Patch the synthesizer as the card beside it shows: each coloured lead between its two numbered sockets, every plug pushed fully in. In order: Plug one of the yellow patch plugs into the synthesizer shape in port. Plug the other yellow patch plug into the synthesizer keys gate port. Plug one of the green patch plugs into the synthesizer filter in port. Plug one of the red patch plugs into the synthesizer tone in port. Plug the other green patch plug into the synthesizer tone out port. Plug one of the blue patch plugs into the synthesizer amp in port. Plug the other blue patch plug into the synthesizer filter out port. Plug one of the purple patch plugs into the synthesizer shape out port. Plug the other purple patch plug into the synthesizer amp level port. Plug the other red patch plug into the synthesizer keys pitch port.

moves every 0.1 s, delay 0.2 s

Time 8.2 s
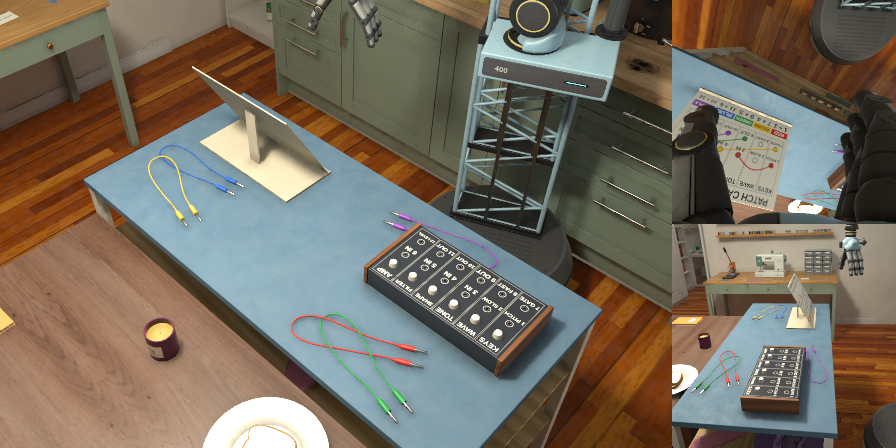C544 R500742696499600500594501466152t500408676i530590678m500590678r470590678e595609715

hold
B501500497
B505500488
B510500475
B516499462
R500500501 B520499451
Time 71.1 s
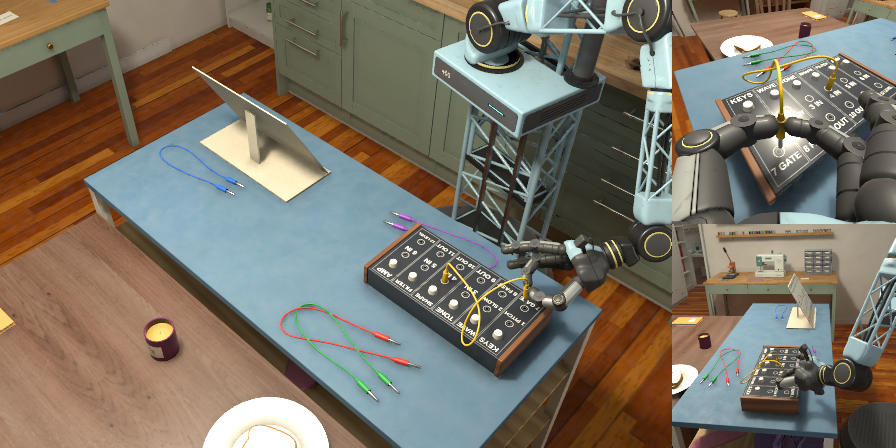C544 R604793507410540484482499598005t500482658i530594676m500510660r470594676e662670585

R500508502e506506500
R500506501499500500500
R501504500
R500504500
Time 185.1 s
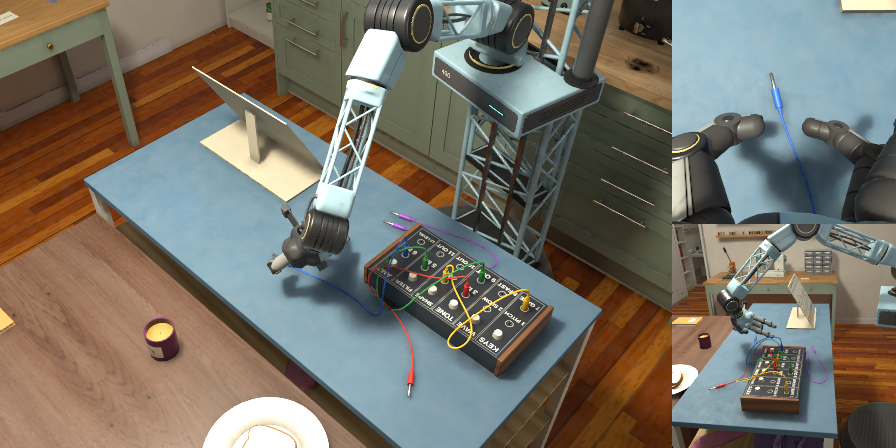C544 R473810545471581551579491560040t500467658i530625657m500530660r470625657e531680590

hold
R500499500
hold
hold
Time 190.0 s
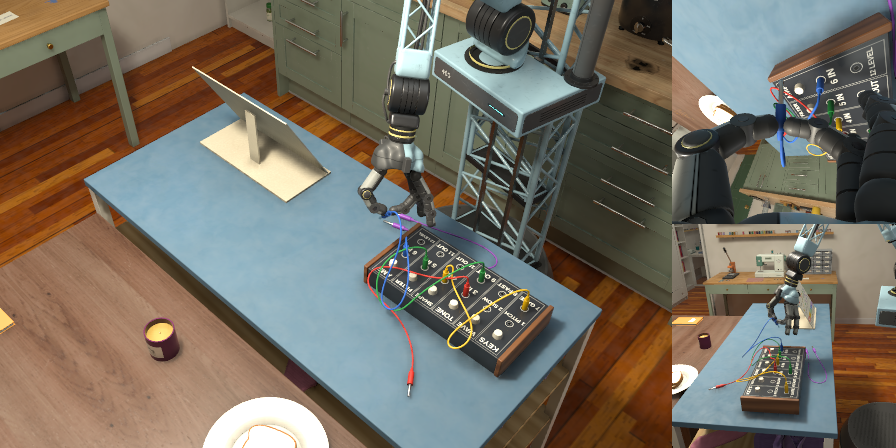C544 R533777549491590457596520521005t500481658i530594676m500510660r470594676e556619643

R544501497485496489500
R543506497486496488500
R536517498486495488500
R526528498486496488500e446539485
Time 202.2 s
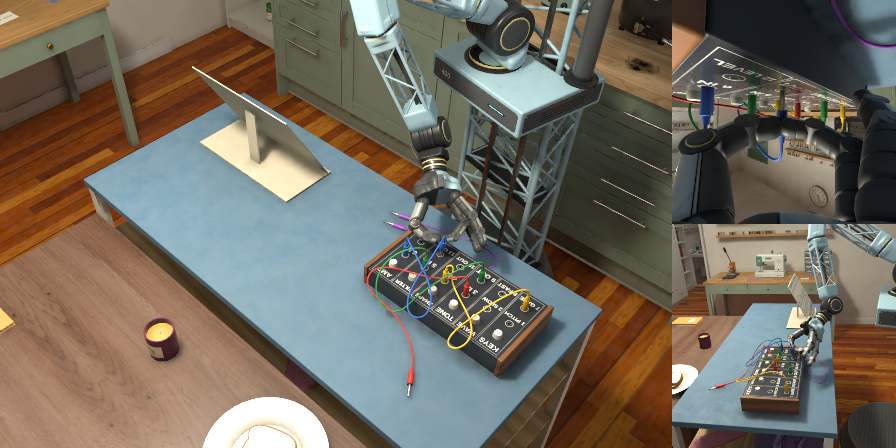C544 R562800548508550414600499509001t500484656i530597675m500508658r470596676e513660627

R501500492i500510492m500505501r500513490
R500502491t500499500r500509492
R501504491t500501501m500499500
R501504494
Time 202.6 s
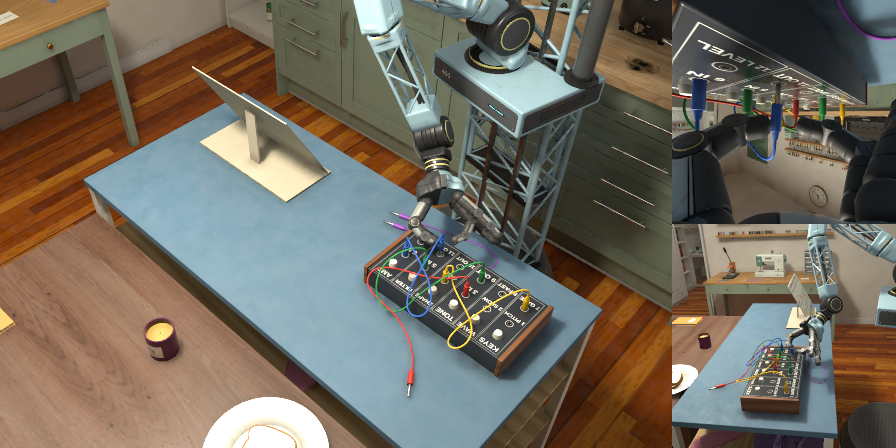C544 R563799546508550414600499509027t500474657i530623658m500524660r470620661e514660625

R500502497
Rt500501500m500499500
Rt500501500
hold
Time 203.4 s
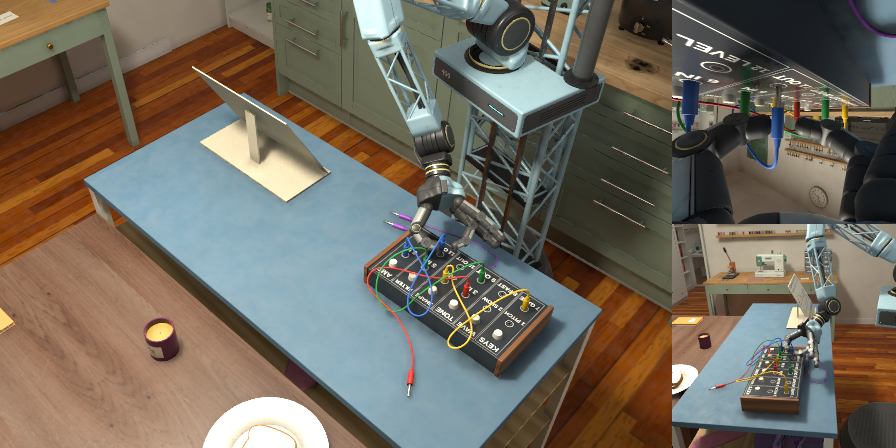C544 R564800543508550414600499509024t500475658i530624657m500522660r470624657e515661623

R497501504m500495500
Rt500504500m500495500
Rt500504500m500495500
Rm500495500
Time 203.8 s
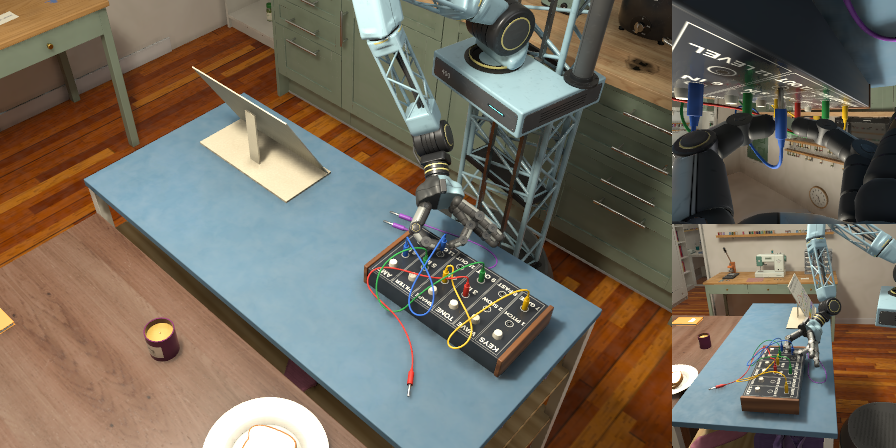C544 R563801545508550414600499509014t500480658i530624657m500516660r470624657e514661624

Rt500499499m500495499
Rt500503497i500499501m500494496r500499502
Rt500509494i500496503m500485491r500497503
Rt500516491i500492507m500478485r500493506
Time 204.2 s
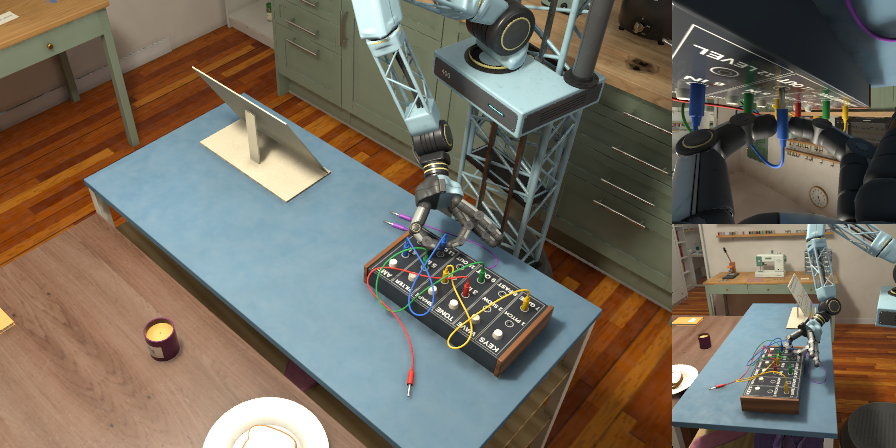C544 R563801545508550414600499509009t500480658i530625657m500513661r470624657e514661624

Rt500515491i500493506m500478485r500493506
Rt500516492i500492506m500477486r500492506
Ri500492506r500492506
Ri500493505r500492506
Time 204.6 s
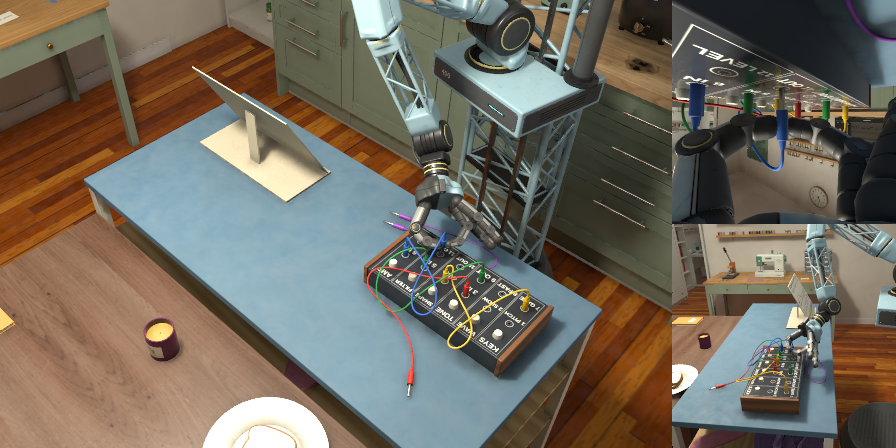C544 R563801545508550414600499509005t500483656i530617663m500511659r470618663e514661624

R500500501i500492505m500476485r500492505
R499500502r500492505
R498500503i500495503r500492505
R498501503i500495503r500492504
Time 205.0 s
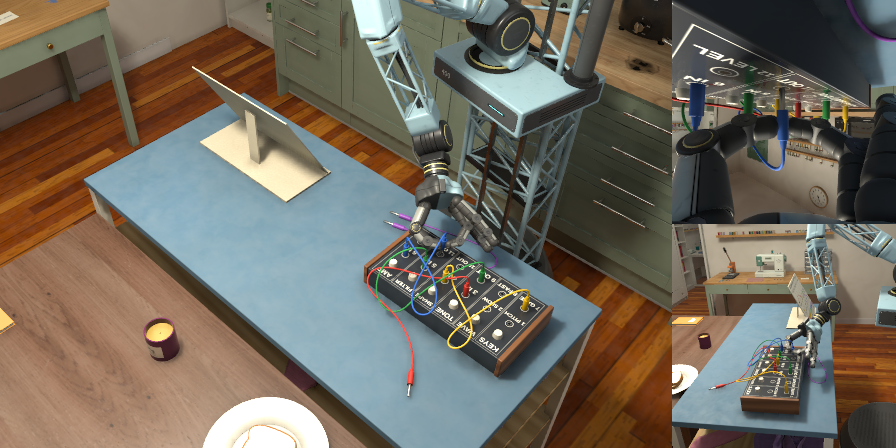C544 R563801545508550414600499509005t500483657i530607670m500512659r470608670e514661624

R498502502
R499504501
R500504500t500514492i500498501r500495502
R500505500
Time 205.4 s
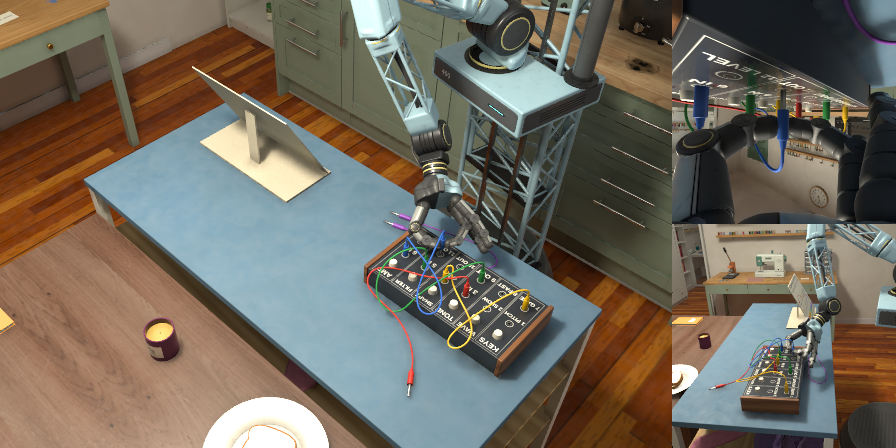C544 R562801545508550414600499509005t500483657i530602674m500512659r470599674e513662625

R499506500
R499506501
R499504501i500499500m500476484
hold
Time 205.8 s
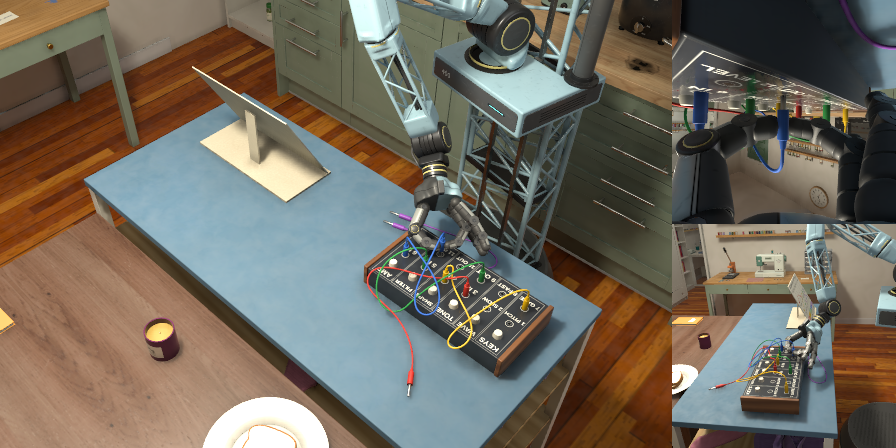C544 R562803545508550414600499509005t500483657i530600674m500512659r470595676e512664624

Ri500498501
Ri500497501
hold
Ri500498501m500477486
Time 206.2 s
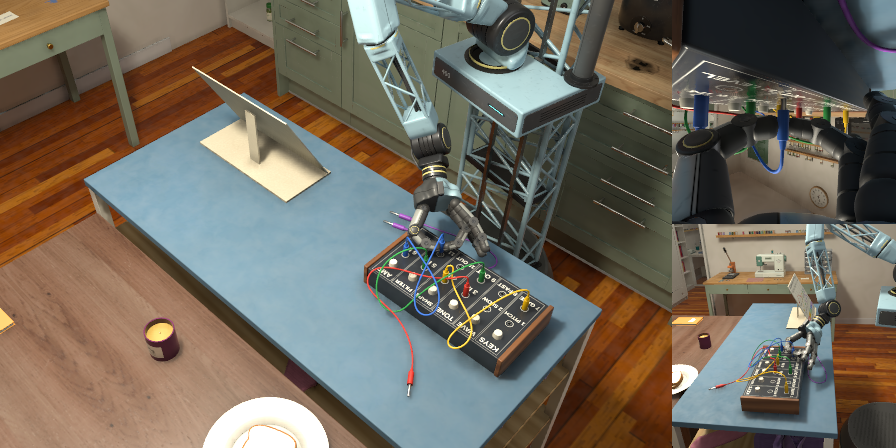C544 R562803545508550414600499509005t500483657i530599675m500512659r470595676e512664623

Rt500507497i500501500m500488494
R499501501t500499500m500499500
R499500501m500499500
R499499500m500499500
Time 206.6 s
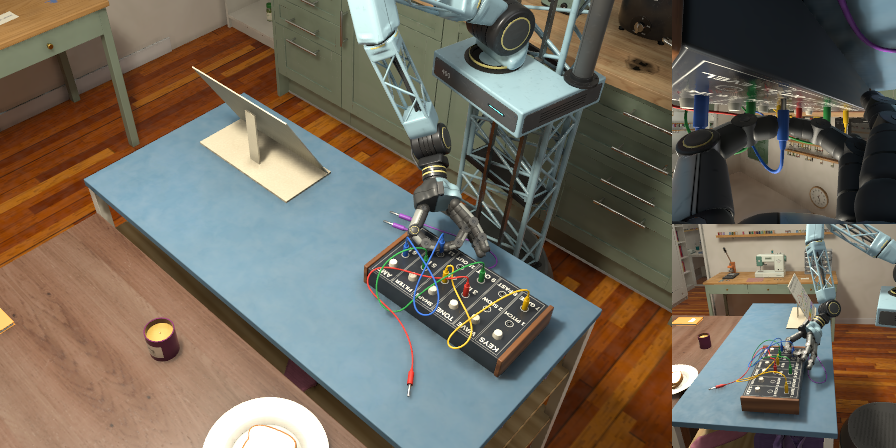C544 R562803545508550414600499509007t500483657i530598675m500513660r470595676e512664624

R499494500504500500500t500500499m500500499e504487509
R500487501510500501500t500499499m500501499e515467516
R501483503515500502500t500495500i500504498m500505499r500504498e530452516
R502484503517499501500t500493500i500515491m500506499r500515492
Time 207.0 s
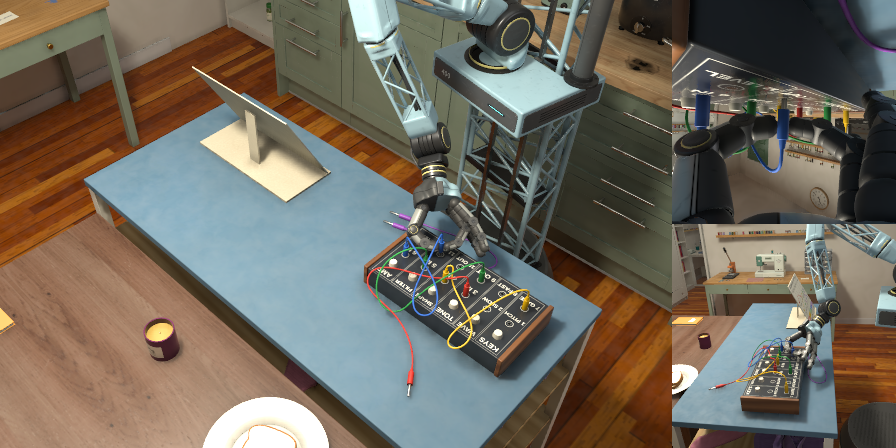C544 R561802545508553416600499509010t500481657i530598675m500515660r470594676e514658627

R502489501513500500500t500495501i500516490r500520489
R500495500507500500500t500499501i500515490m500503501r500519488
Rt500501501i500513490m500501501r500514490
R499500500i500510492r500510492
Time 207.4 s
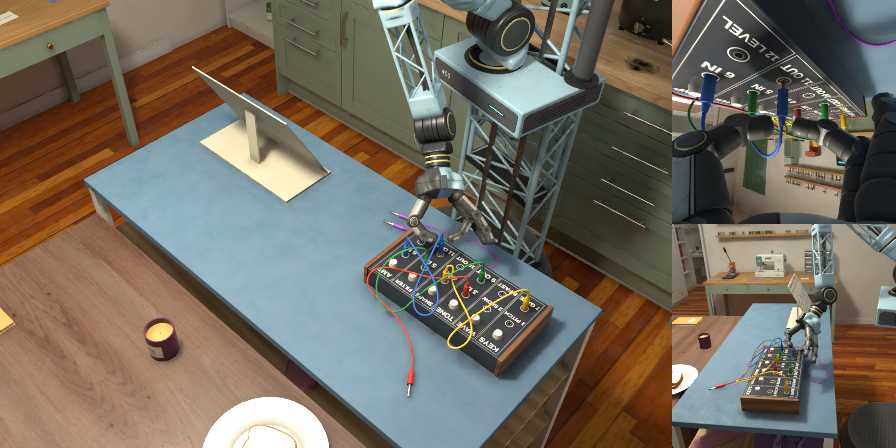C544 R562797547507568427600499509021t500476657i530612667m500520659r470611668e527643630

Rt500502500i500507494r500507494
Rt500505500m500496500
R499501501t500505500m500495500
Rt500504500i500501499m500495500
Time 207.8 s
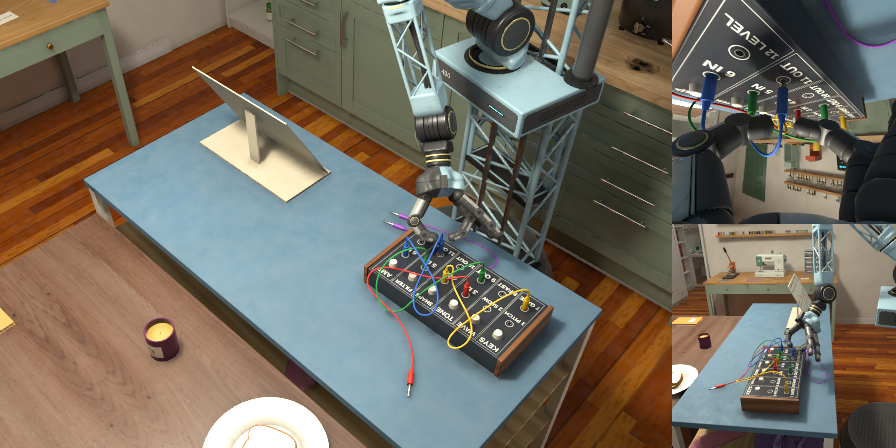C544 R562797547507569428600499509020t500477658i530623658m500521660r470623658e527643630

R499500500t500503500m500495500
Rt500503500m500495500
Rt500504500m500495500
Rt500504500m500495500
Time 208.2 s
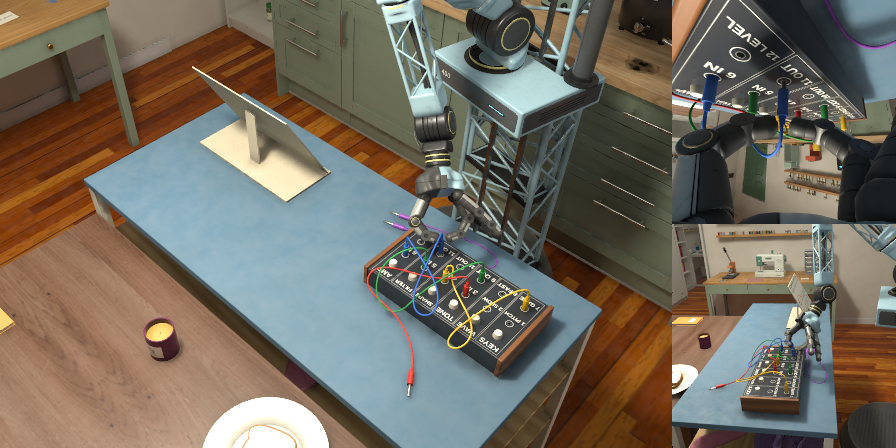C544 R562797547507569428600499509008t500482658i530625657m500514660r470624657e527643630

R501501501t500504500m500495500
R502503501t500500499m500499499
R501506500t500507495i500496503m500489493r500496503
R500508499t500513492i500493506m500480487r500493506
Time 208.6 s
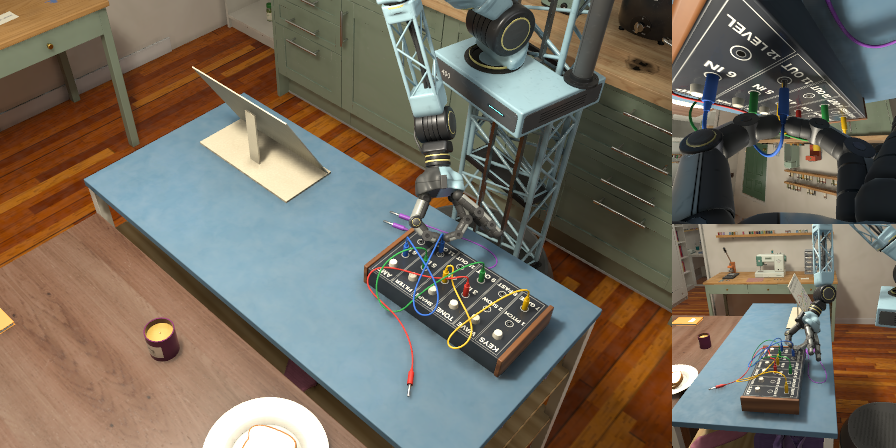C544 R562797547507569428600499509003t500485659i530625657m500511661r470624657e527643630

R501510499t500516490i500492506m500475483r500492506
R502511500i500492506r500492506
R501512500t500515492i500492506r500492506
R501511500i500492505m500477485r500492505
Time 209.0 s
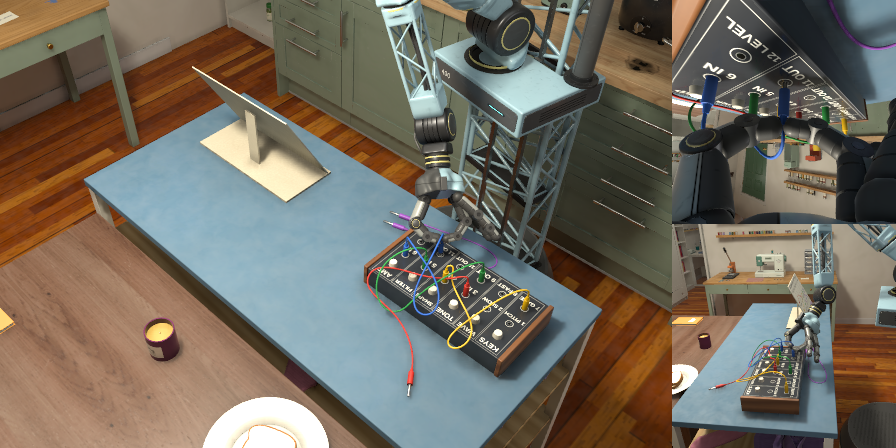C544 R562799546507569428600500509000t500486656i530617663m500509658r470617663e526645628

R501510500i500492505r500492505
R501510500i500492505r500492505
Ri500492505r500492505
Rt500514493i500492504r500492504
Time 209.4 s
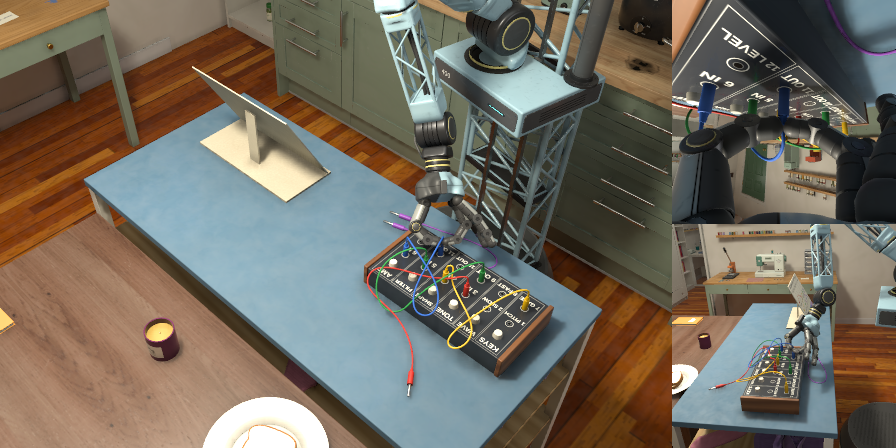C544 R562801546507569428600500509000t500487656i530607669m500509658r470607669e525647626

Ri500491504r500491504
Ri500493503
R501506501t500511494i500500501m500481488r500500501
R501502501t500501499i500512494m500495496r500512494
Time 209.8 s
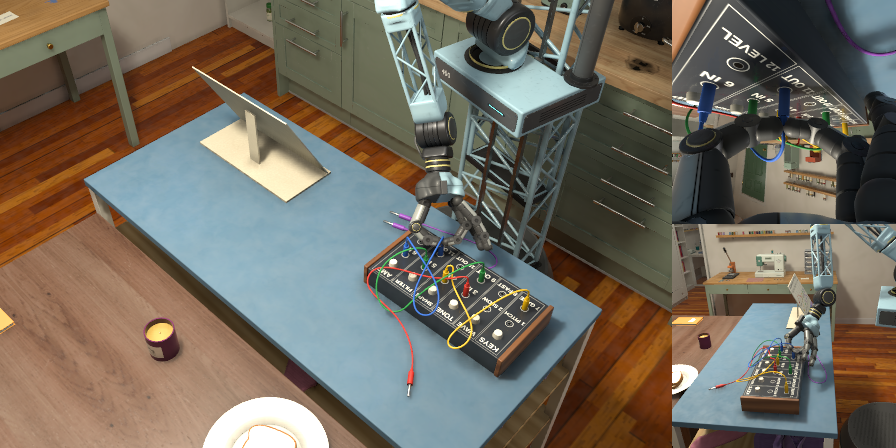C544 R562801546507569428600500509000t500487655i530597675m500509658r470597675e526646626

R501499501t500489503i500521488m500511501r500521488
R500497500t500486504i500516490m500516502r500516490
R500494500t500486503i500516489m500517502r500516489
R500492500t500493500i500511491m500509501r500511491
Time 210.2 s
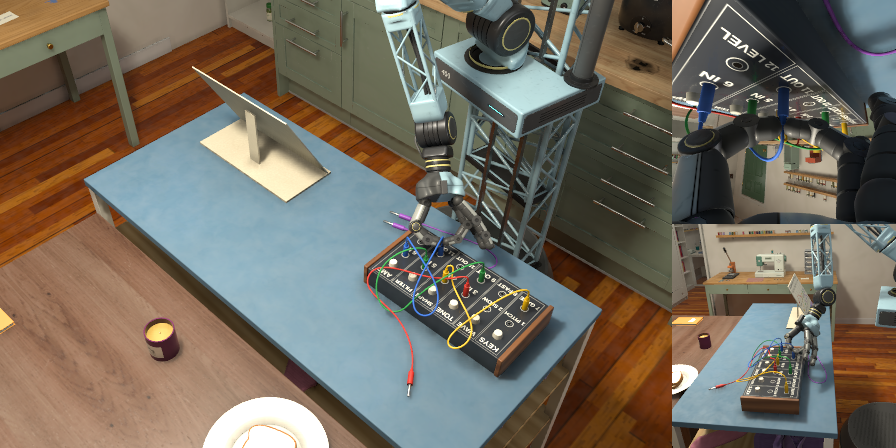C544 R562800546507569428600499509008t500482657i530611667m500514658r470612667e526645627

R501488500t500498499m500502500
R500482500e509484513
R500477500m500499500e511480517
R500477501e512480518
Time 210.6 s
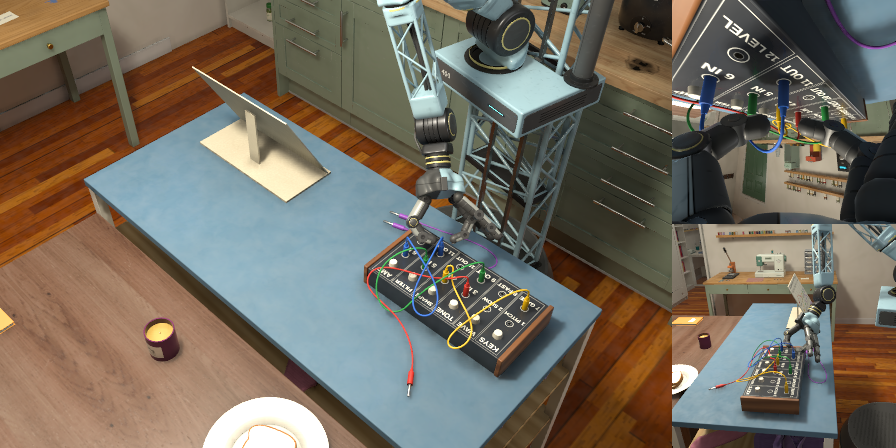C544 R562796546507569428600499509029t500473658i530624658m500526660r470624657e529641631

R500479502e512482517
R500482505e511484518
R498480509503499501500e520477521
R498478512509498502500e534469523
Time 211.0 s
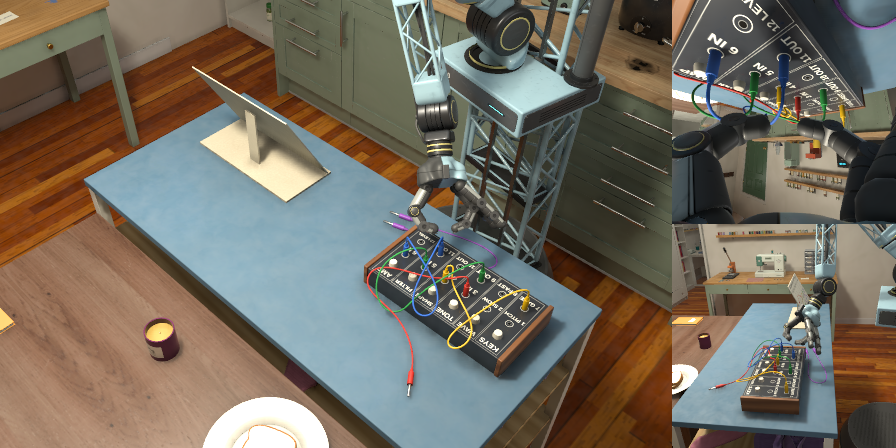C544 R562787547507569428600499509029t500473658i530624657m500525660r470625657e534633638

R497480515514498504500e543466521
R495487517518498505500e542471515
R492495518519498504500e538479505
R490501518519497504500
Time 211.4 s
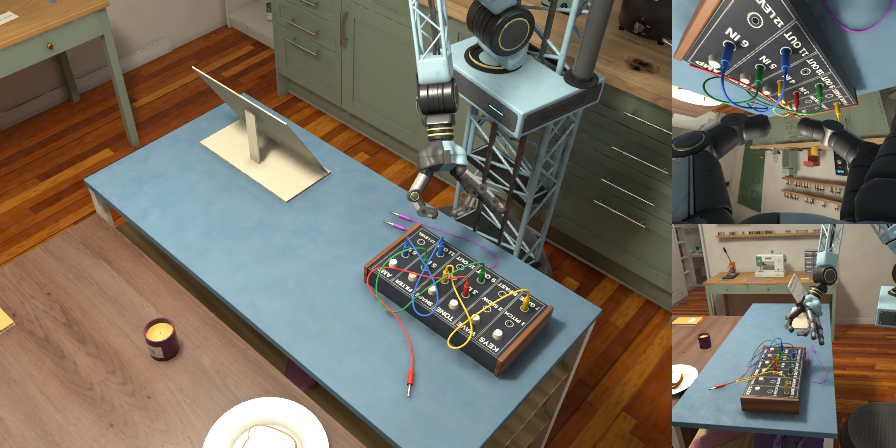C544 R561779552505579438599502511029t500473658i530624657m500525660r470625657e549621647

R489506517520497505500
R490509516520497504500
R490510515520497504500
R489512516520496504500
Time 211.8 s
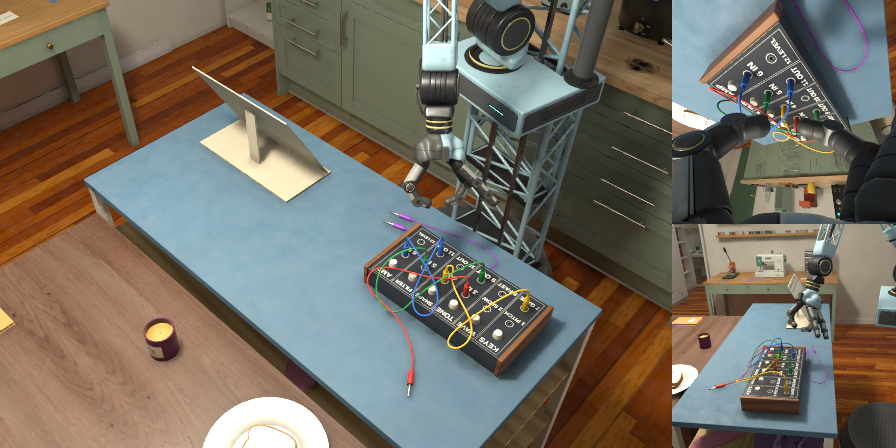C544 R556781561502593464598505517029t500473658i530624657m500525660r470625657e560617644

R489512515520495504500
R490513514519495504500
R490514513519494504500
R491515513519494503500
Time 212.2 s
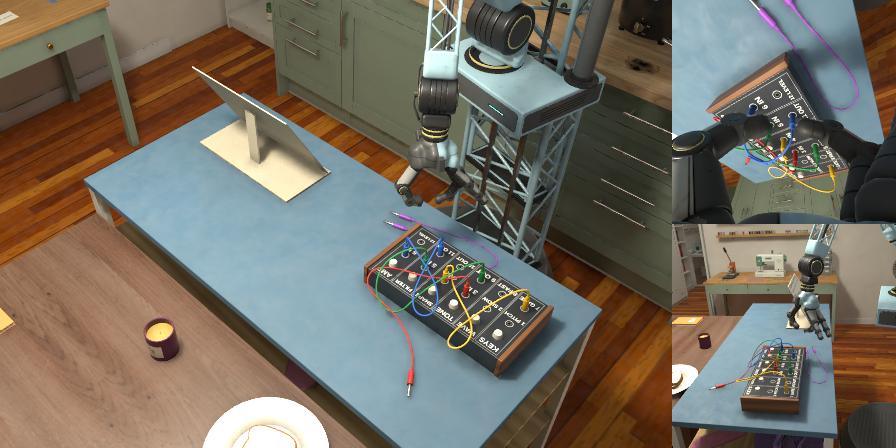C544 R552785567498599487597505524029t500473658i530624657m500525660r470625657e563619634

R491515513519493503500
R491515513519492503500
R492515512518492504500
R493515510518491504500e502521464
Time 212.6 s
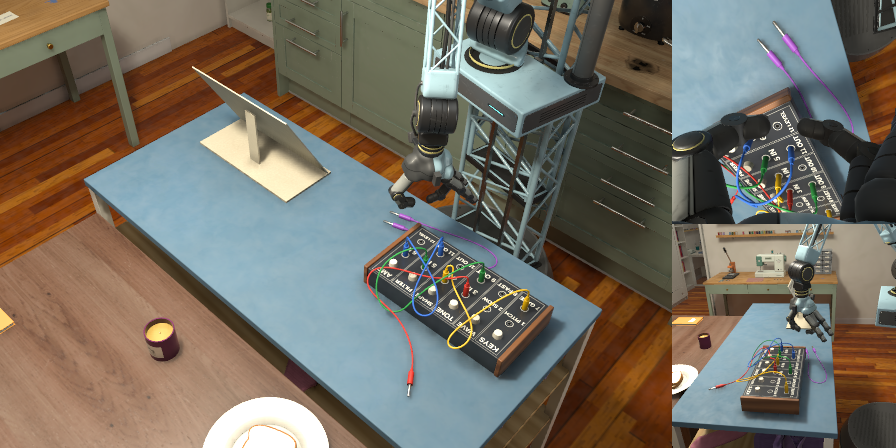C544 R548791573494599512594502534029t500473658i530624657m500525660r470625657e561625623

R493516510518491504500
R494518510517491504500
R495521508515492504500
R497524507511493504500
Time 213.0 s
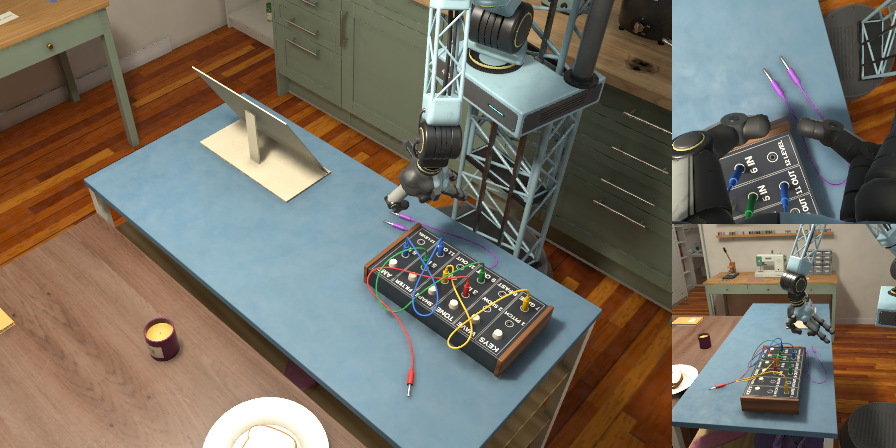C544 R545797578486593535589497545029t500473658i530624657m500525660r470625657e561634609

R498522505506496502500
R499517503
R499510502
R500505501500500501500
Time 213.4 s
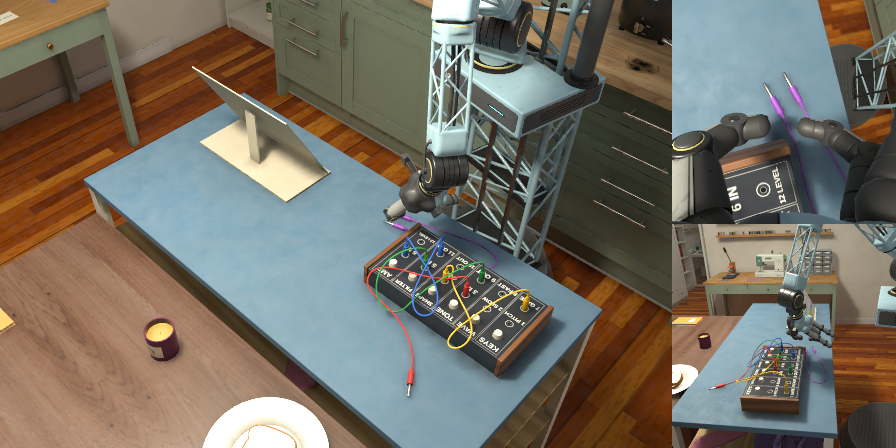C544 R543806581479587545586494551029t500473658i530624657m500525660r470625657e561642599

R501501500
hold
hold
R499505504
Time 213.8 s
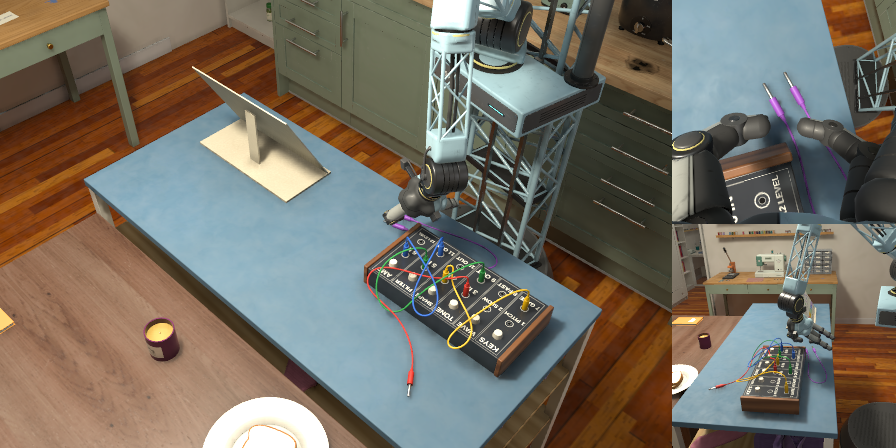C544 R543807581479586546586494551029t500473658i530624657m500525660r470625657e561643598

R496514509500499500500
R495523511
R496527510
R498527506500499500500
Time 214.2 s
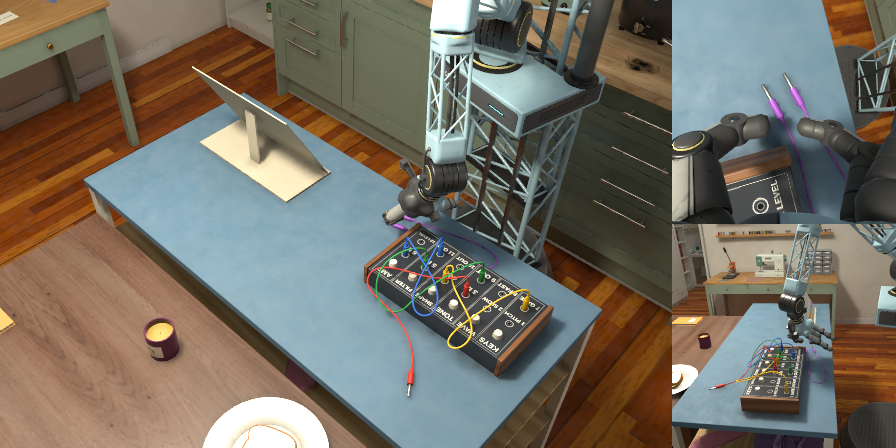C544 R542811583478586546585494552029t500473658i530624657m500525660r470625657e560646596

R499523503
R500517501
R500511500
R500506500
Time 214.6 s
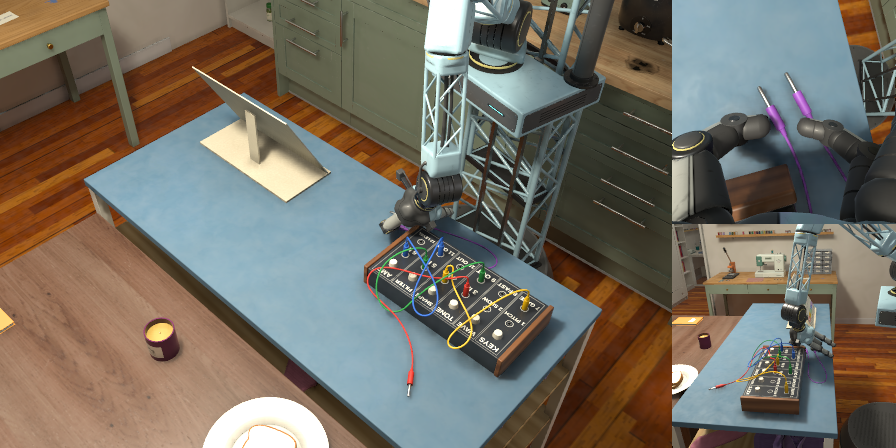C544 R541822585478586546585494552029t500473658i530624657m500525660r470625657e558653590

hold
hold
hold
Rt500503500m500497500
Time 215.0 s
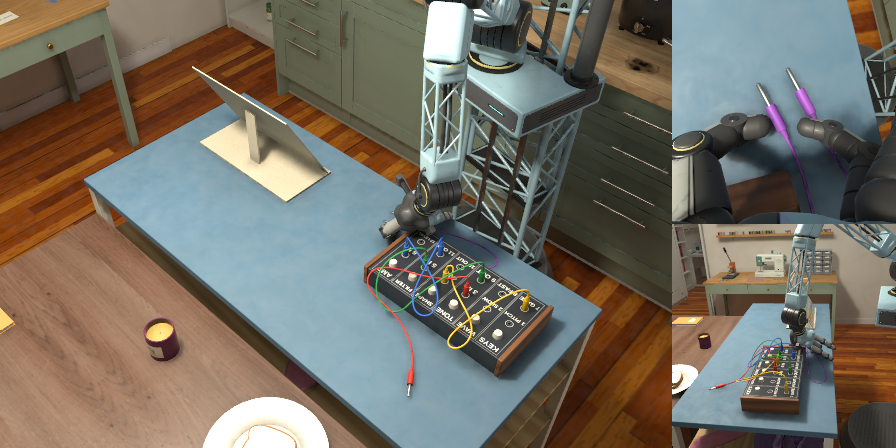C544 R541824585478586545585494552029t500473658i530624657m500525660r470625656e558654590

Rt500505500m500495500
hold
Rt500504500m500495500
R500500500500500500500t500503500m500495500
Rt500503500m500495500
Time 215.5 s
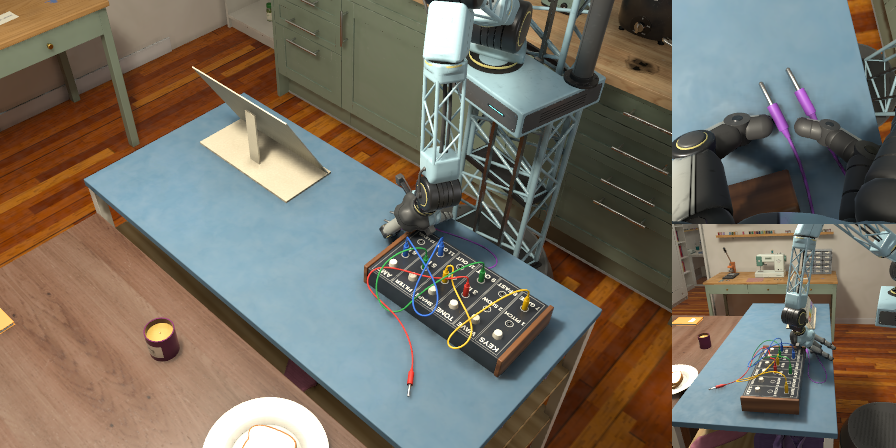C544 R541824585478586545585494552019t500477658i530624657m500520660r470625656e558654590

Rt500503500m500495500
Rt500504500m500495500
Rt500501500m500501500
Rt500502498i500498502m500496498r500497503
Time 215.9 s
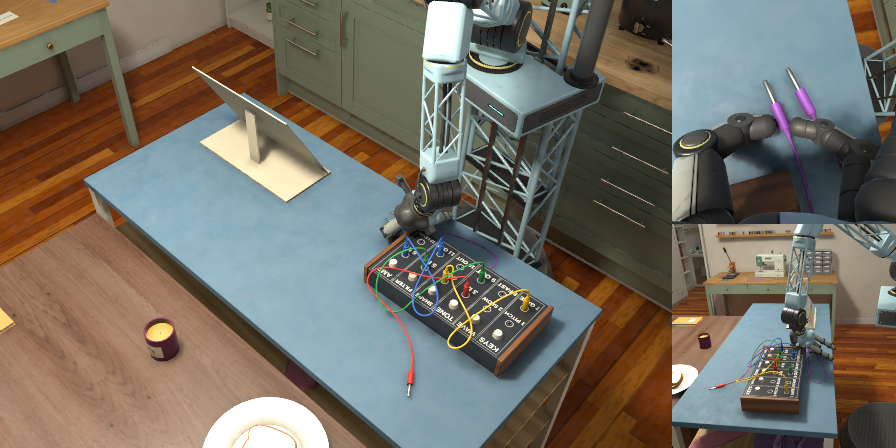C544 R541824585478586545585494552012t500480658i530624657m500515660r470625656e558654590

Rt500503498i500496504m500495498r500495504
Ri500494505
Ri500497503
Rt500503499m500496499r500494505
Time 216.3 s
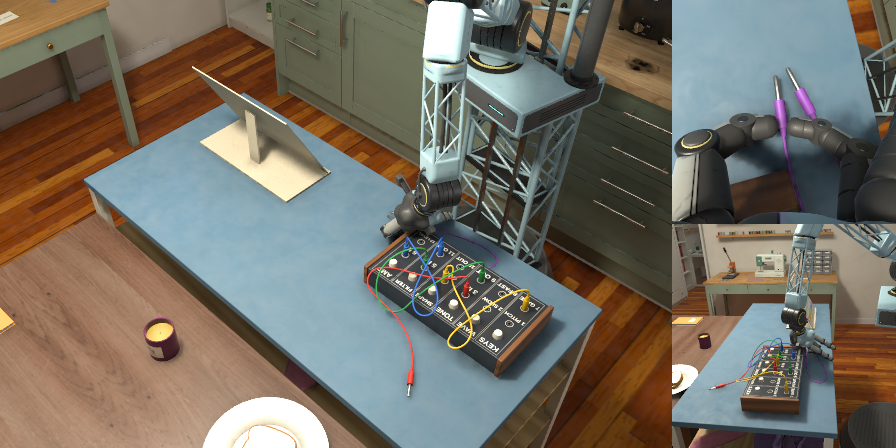C544 R541824585478586546585493552007t500482657i530622659m500512659r470624658e557654590

Rt500504498i500498502m500495498
Rt500505498i500498501m500494497r500494505
Ri500499501m500493497r500493506
Rt500506497i500499501m500492496r500492506
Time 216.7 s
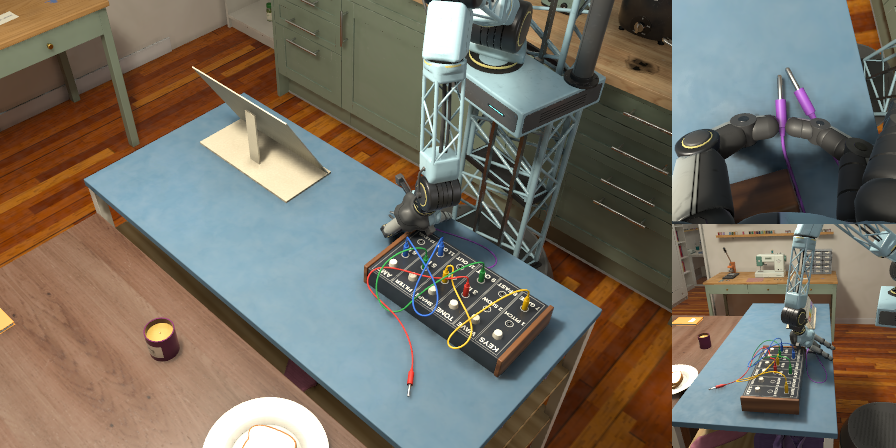C544 R541824585479586546585493552006t500482657i530619662m500512659r470622659e557654590

Ri500497502m500491496
Rt500507497i500499501m500490495
Ri500499500r500492506
Rt500508496i500498501m500488494
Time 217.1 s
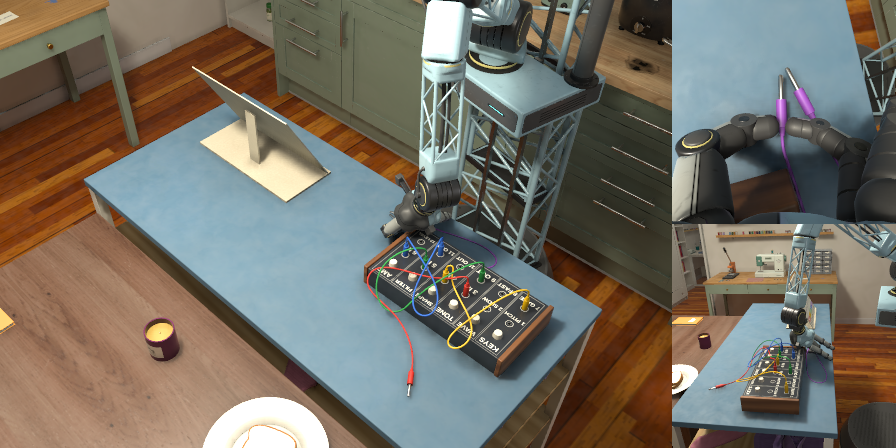C544 R542823585479586546585493552006t500482658i530616664m500511660r470620660e557654590

hold
R499497500t500509495i500494504m500487493r500492506
R499489500i500494504m500486492
R499478501496502501500t500510494i500494504m500485491r500492506
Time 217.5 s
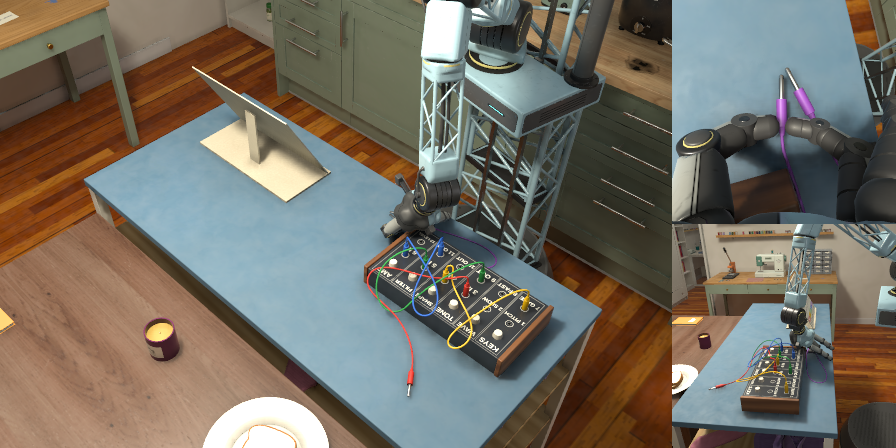C544 R542823585480586546585492552005t500483658i530614665m500511660r470619661e557654591

R500467501491504499500t500511494m500484491r500492505
R500461502487505497500i500495503r500492505
R499461501484506496500i500493504r500492505
R502463497483507496500t500512493i500493504m500482489r500492505
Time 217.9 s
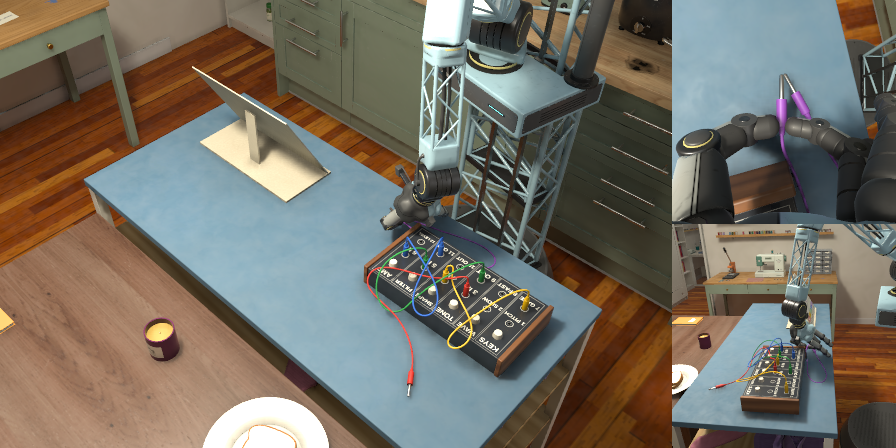C544 R541811585482591537587497549005t500483658i530607670m500511660r470607670e558641603

R505464493482507496500i500494503r500493504
R508466488482506496500i500495502m500481488
R511469483482505496500t500513492i500496502r500497501
R514473478482505495500t500514491i500498501m500480487
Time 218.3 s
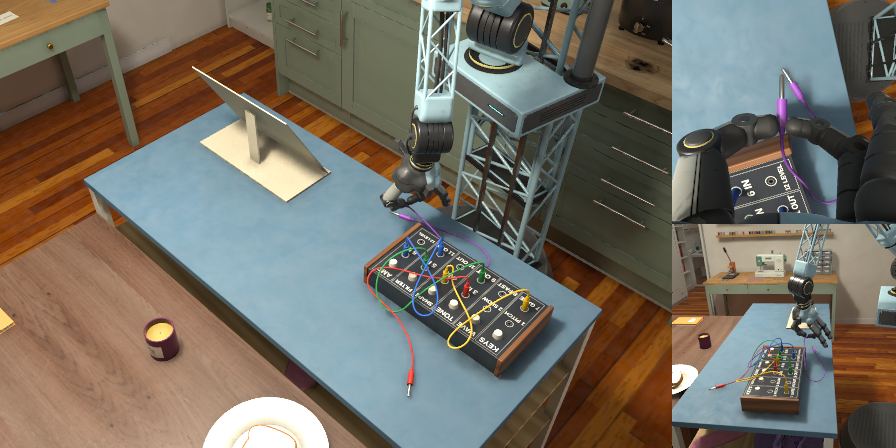C544 R543798583489598517591503542005t500483659i530600674m500511660r470600674e560625623

R516476475482504495500i500501500m500479486
R517479473481504495500t500515491r500501499
R518482473481503495500t500515490m500478485
R519484471481502494500m500477485r500501500
